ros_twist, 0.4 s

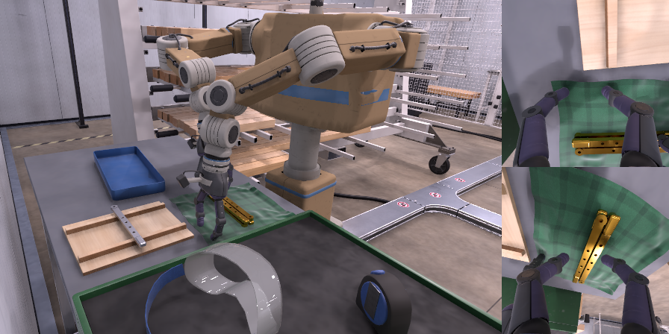R 370 -5 55, 5 30 -95, -99 -8 -8, 50, tips 0 -34 146, 0 33 147. L 477 89 17, 14 -2 -99, -17 -99 0, 50, tips 0 34 146, 0 -33 147. Base. Camera 904 653 459, -66 -66 -37, -72 69 5

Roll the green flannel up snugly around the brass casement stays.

right_twist: {linear: {x: 0.058, y: -0.072, z: 0.031}, angular: {x: -0.34, y: -0.36, z: 1.03}}
right_gripper: {position: 0.050}
right_thumb: {thumb_x: 0.000, thumb_y: 0.000, thumb_z: 0.000}
right_index: {index_x: 0.000, index_y: 0.000, index_z: 0.000}
left_twist: {linear: {x: 0.001, y: -0.001, z: 0.017}, angular: {x: 0.00, y: 0.00, z: 0.00}}
left_gripper: {position: 0.052}
left_thumb: {thumb_x: 0.000, thumb_y: 0.000, thumb_z: 0.000}
left_index: {index_x: 0.000, index_y: 0.003, index_z: -0.002}
cmd_vel: {linear: {x: 0.000, y: 0.000}, angular: {z: 0.000}}
